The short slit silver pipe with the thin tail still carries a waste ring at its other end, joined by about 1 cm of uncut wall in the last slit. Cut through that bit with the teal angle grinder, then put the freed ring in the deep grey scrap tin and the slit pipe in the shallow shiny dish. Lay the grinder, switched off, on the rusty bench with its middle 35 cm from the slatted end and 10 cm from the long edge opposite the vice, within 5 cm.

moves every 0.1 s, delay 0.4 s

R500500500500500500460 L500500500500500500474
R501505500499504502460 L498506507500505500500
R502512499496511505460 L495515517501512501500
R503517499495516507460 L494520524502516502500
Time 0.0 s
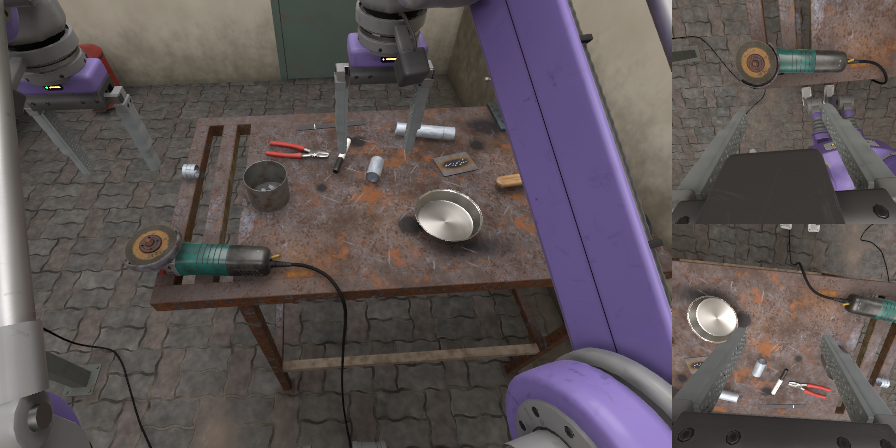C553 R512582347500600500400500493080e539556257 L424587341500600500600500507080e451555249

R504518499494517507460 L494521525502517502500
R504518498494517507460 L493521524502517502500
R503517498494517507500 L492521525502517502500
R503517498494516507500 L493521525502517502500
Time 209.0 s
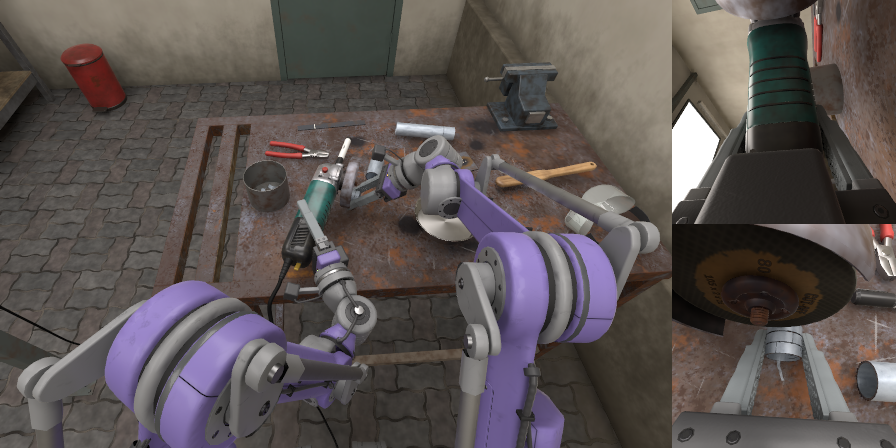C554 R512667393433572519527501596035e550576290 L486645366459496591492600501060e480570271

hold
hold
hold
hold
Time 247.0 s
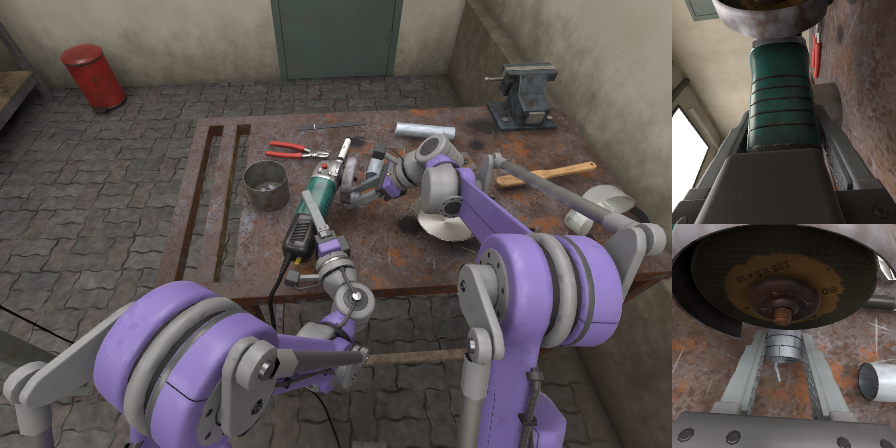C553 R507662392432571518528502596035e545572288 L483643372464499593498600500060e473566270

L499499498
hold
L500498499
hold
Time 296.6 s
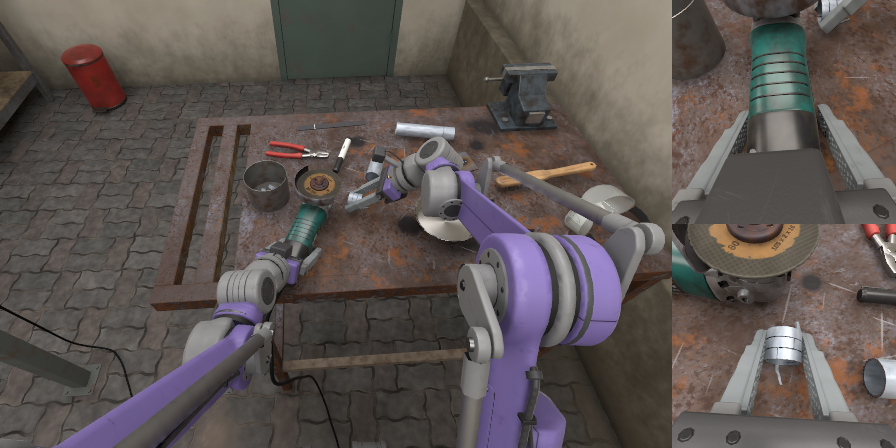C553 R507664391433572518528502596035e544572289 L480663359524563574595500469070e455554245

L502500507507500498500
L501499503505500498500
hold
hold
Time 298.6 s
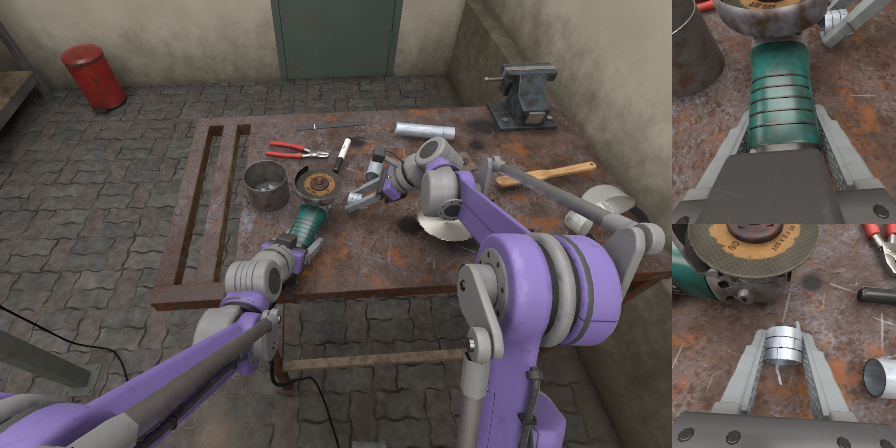C553 R507664391433572518528502596035e544572289 L482663365524560576595500469060e456556250

hold
hold
hold
hold
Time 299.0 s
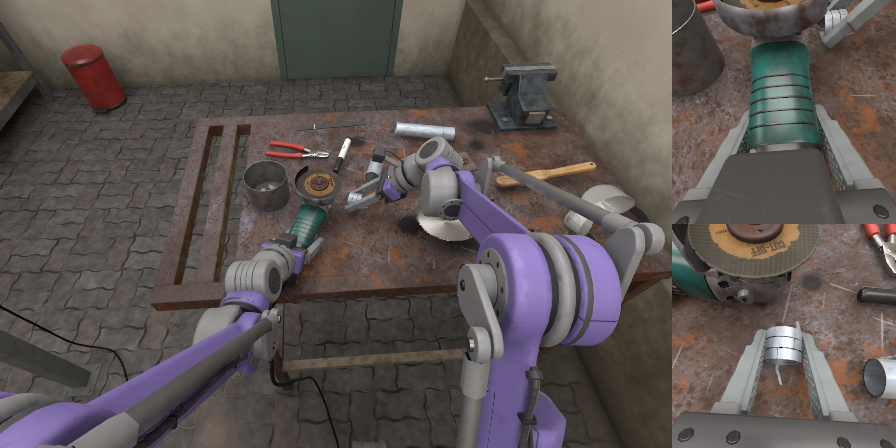C553 R507664391433572518528502596035e544572289 L482663365524560576595500469060e456556251

hold
hold
hold
hold
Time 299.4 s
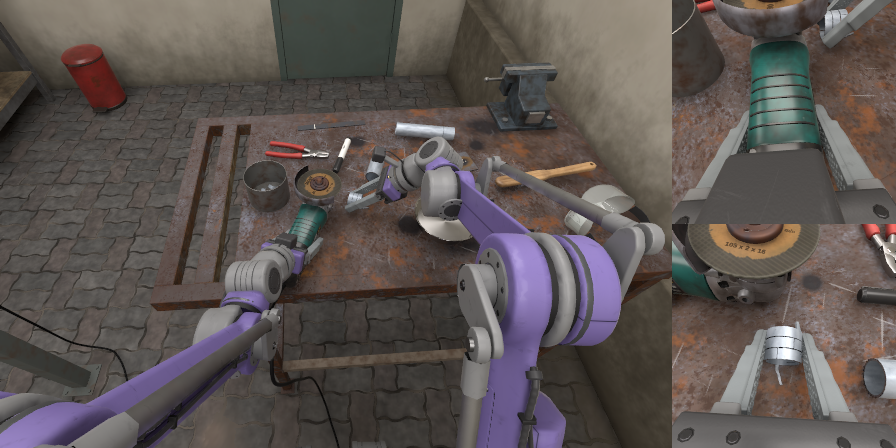C553 R507664391433572518528502596035e544572289 L482663365524560576595500469060e456556251

hold
hold
hold
hold
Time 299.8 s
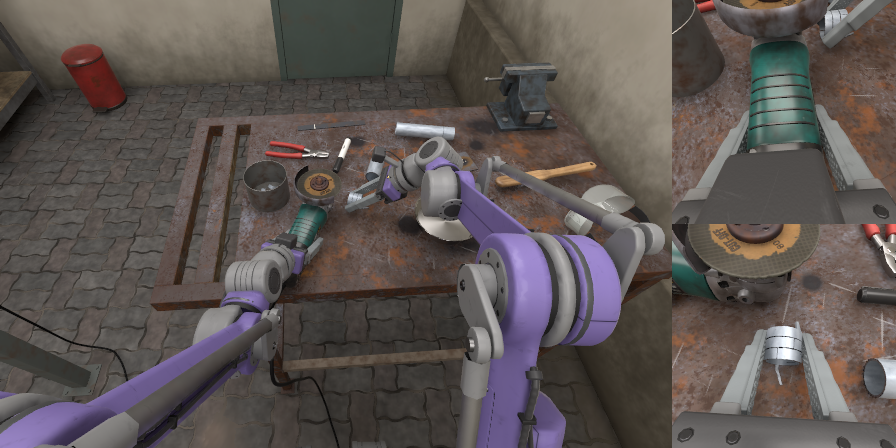C553 R507664391433572518528502596035e544572289 L482663365524560576595500469060e456556251

hold
R500501500 L500497501
R500499499500500500510 L500493501500500501500
R500499499500500500507 L500488502503500507500
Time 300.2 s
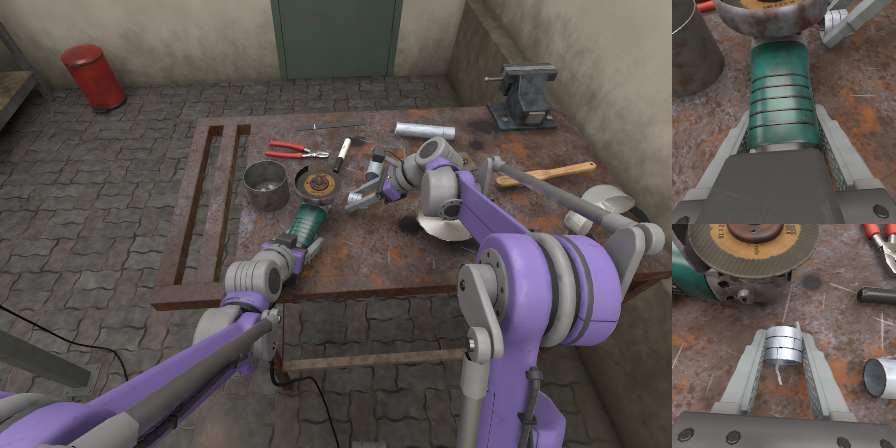C553 R507664391433572518528502596035e544572289 L482663365524560576595500469060e456556251

L500485502506500513500
L501484501507501515500
R501499499501500500500 L501481500507501515500
R502496499506500499500 L501481501507500516500
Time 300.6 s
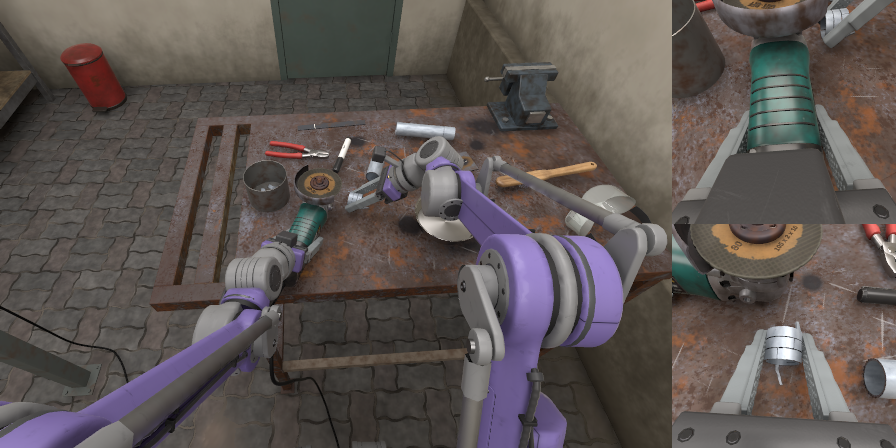C553 R507664390433572518528502596039e545572288 L482662365523562575595502469060e456555249

R504494498510500497500 L501484501507500516500
R503496498508500497500 L501486502507501516500
R501499499503500499460 L501486502507501515500
R500500500500500500460 L501487502507501515500
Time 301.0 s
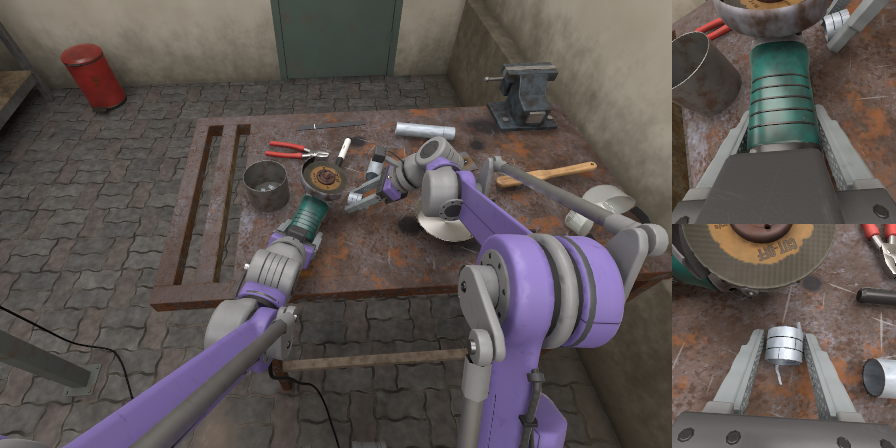C554 R513667391433572519528500596042e550575288 L487660366508560579592527471060e461558245

R500500500500500500460 L501488502506500516500
R500500499500500500490 L500488501506500516500
R500500499500500500490 L501488501506500516500
R500500499500500500490 L501489502506500516500
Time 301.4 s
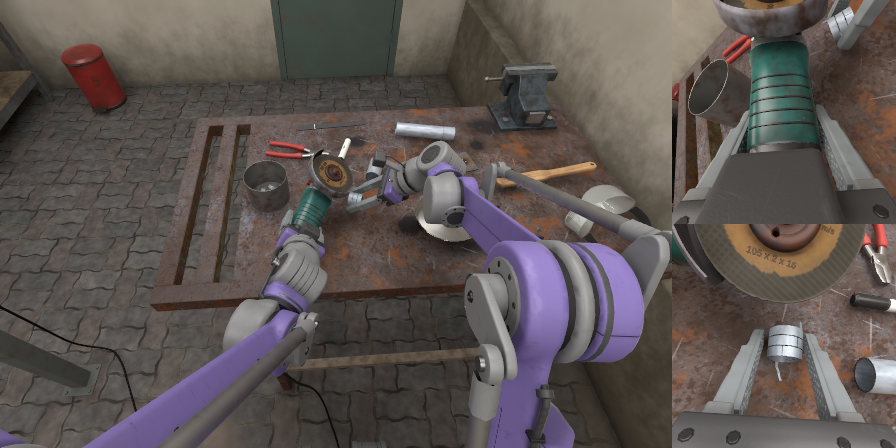C553 R508662390435572525528491596035e544569284 L482651368493553585580553474060e456554245

L501489502506500516500
L501489502507500516500
R500500500499500500500 L501490501507500516500
R500500500494500502500 L501491501506500516500
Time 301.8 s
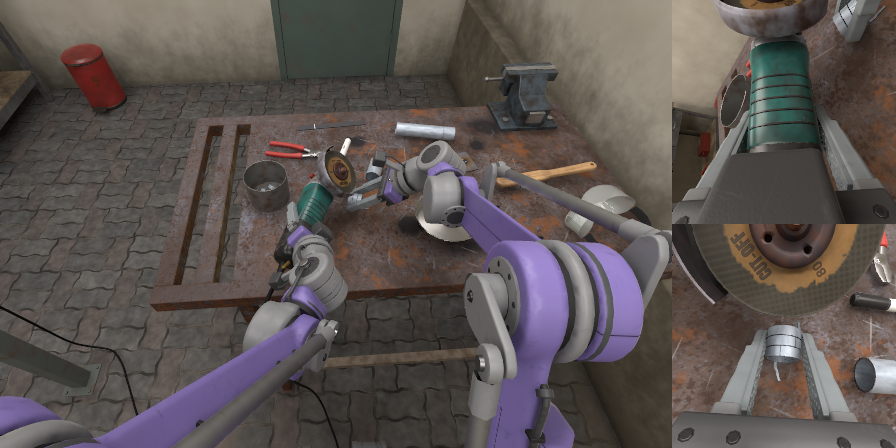C553 R508662390435572525528491596035e544569284 L482648368481544588566571478060e458555247

R500500499490500503500 L502492501505500515500
R500501499493500502500 L502493502506500515500
R500503499 L502493502506500516500
R500505499 L502493501506500516500
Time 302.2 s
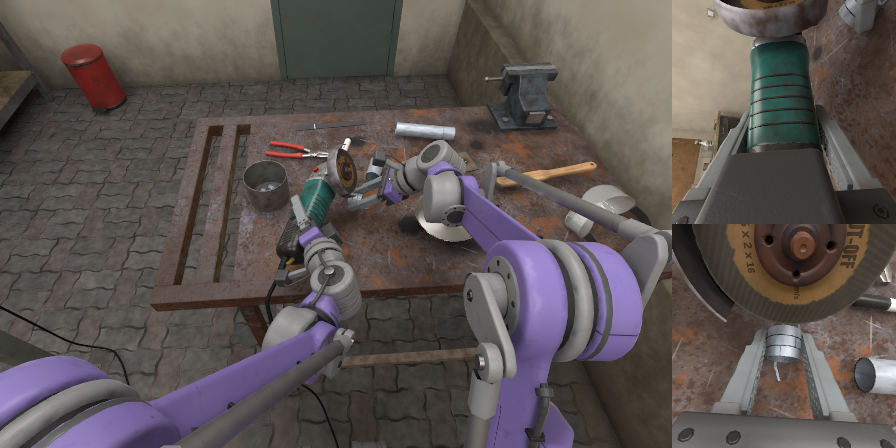C553 R508662390435572524528493596035e544569284 L482644370472531591546587485060e462557253

R500506499 L502493501506500516500
L502495502506500516500
R500506499 L502496502506500515500
L501496501504499509500
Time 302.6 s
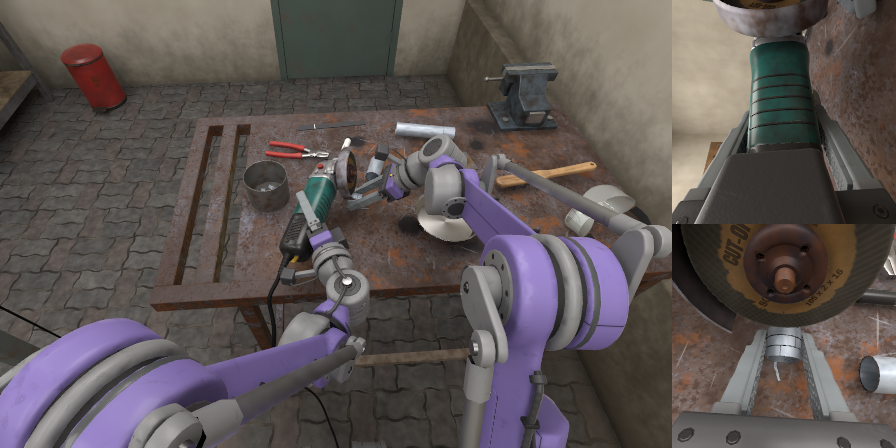C554 R514665390432571518528502596035e550575288 L489645371465515593520598492060e474564262

hold
L500497501501500499500
hold
hold
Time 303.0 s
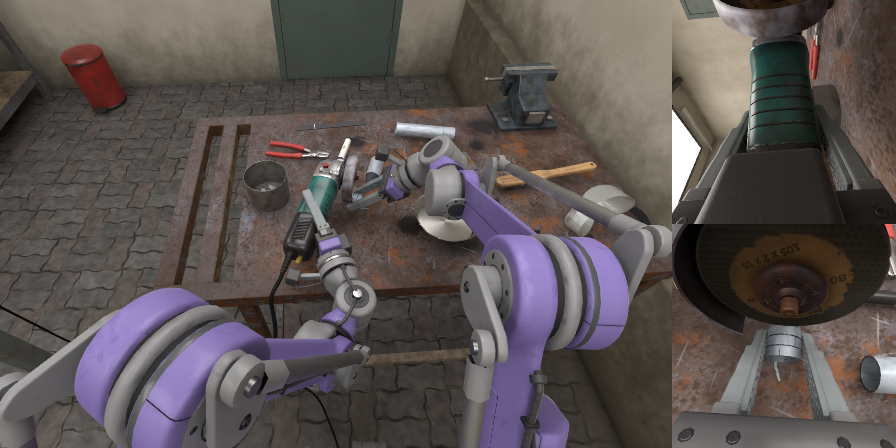C553 R508662390432571518528502596035e545571288 L484641372463501593499600498060e473565269

L501497500502500499500
hold
hold
hold
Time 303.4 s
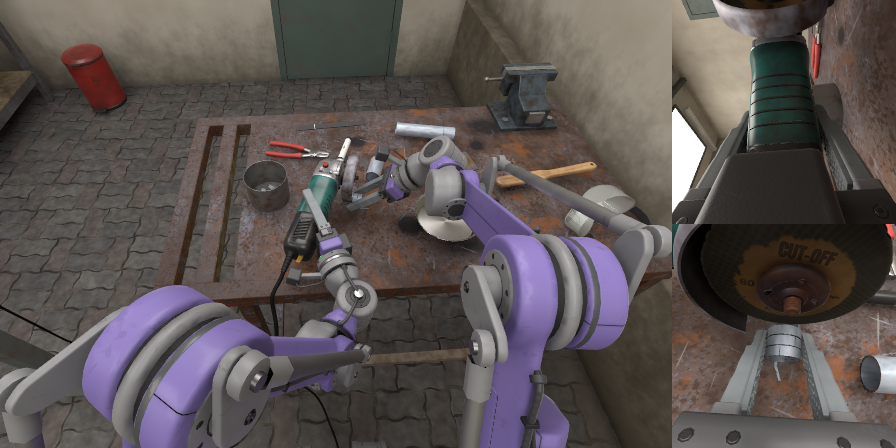C553 R508662390432571518528502596035e545571288 L484641372463501593499600498060e473565269

hold
hold
hold
hold
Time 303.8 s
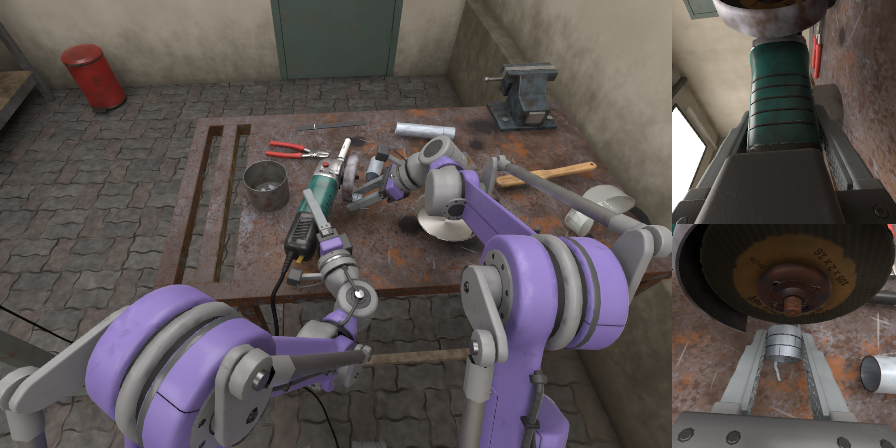C553 R508662390432571518528502596035e545571288 L484641372463501593500600499060e473565269

hold
hold
hold
hold
